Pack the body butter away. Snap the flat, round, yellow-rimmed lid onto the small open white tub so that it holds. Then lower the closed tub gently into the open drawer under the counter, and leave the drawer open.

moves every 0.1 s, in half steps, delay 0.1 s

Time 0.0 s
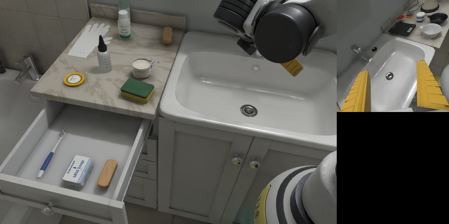C546 R575603409559567544552510415111e602503318

hold
R483502504497494500500
R457506508496486501500
R430510513494480500500
R411514516492474499500
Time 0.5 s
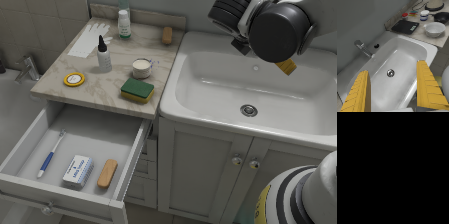C546 R569604410556568547557509419111e601502320

R398516520490468501500
R394516521489466502500
R392516519489466502500
R391516521489466502500
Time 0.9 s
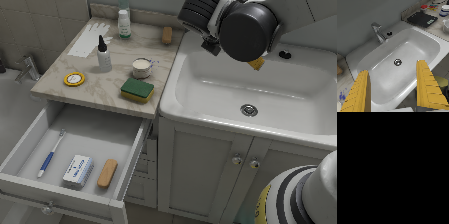C546 R547607414545571553574503433111e591503327

R391516521489466502500
R392516519489466502500
R391516521489464502500
R391516521489464502500
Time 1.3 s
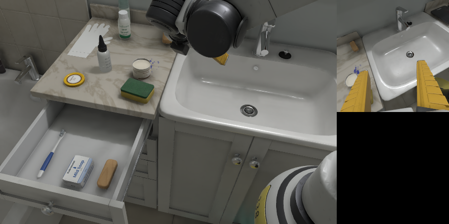C546 R524610419532576556588498453111e581504333

R391514521489464502500
R392514519489466502500
R389516519489464502500
R388516520490464504500
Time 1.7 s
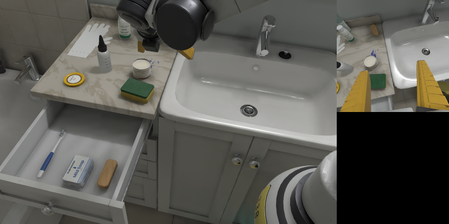C546 R501614423518581556597494477111e571507339

R391516521490464504500
R391514521489464502500
R391516521489466502500
R388516520489466502500
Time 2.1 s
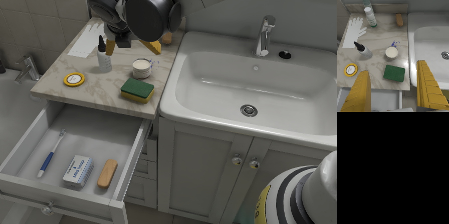C546 R477617427504585552600493502111e560513345

R392514519490466504500
R392514519488464505500
R394516521489464502500
R392518522489464502500
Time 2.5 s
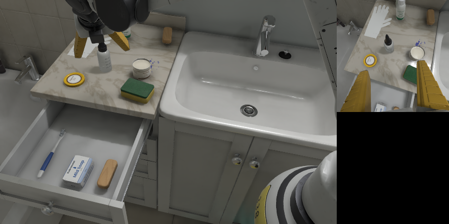C546 R454620431492589544596495527111e548521351

R394528521490466504500
R399538518490466504500
R415554518490472504500
R437570515494482502500
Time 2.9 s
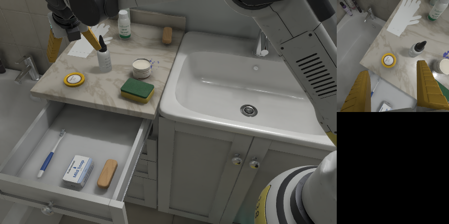C546 R432627435483593534587498550111e536534359

R467568510498492504500
R488560505
R500540503
R501516502
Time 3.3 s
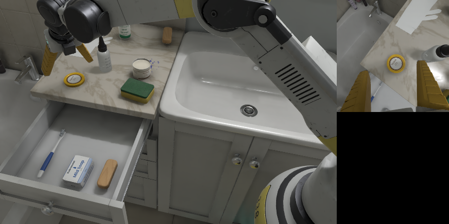C546 R426641437480593531584500554111e529546364

hold
hold
R500504503500500500481
R502524511
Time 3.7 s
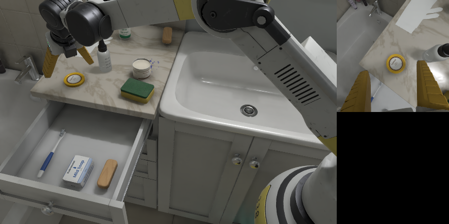C546 R426642437479593531584500554111e529546364

R503548521
R498558525
R496556522
R496544517
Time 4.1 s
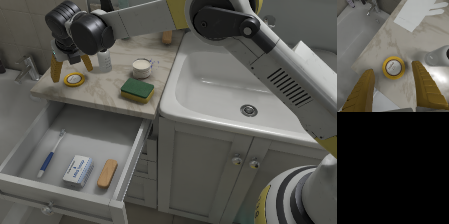C546 R426652442479593531584500554092e527552367

R496532511
R498516504
hold
R500500500
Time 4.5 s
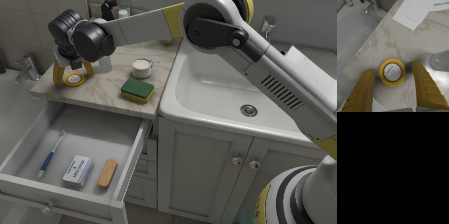C546 R426658444480593531584500554092e525557369

R499500498499500498460
R499500498499500498460
R500500500500500500460
hold
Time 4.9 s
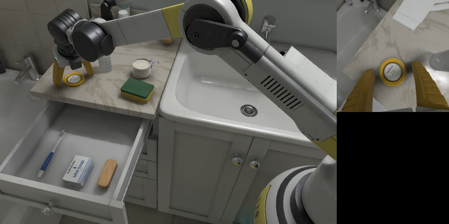C546 R425658443480593531584500554092e524558369

hold
R500500500500500500460
R498502501500500500490
R498502501500500500490
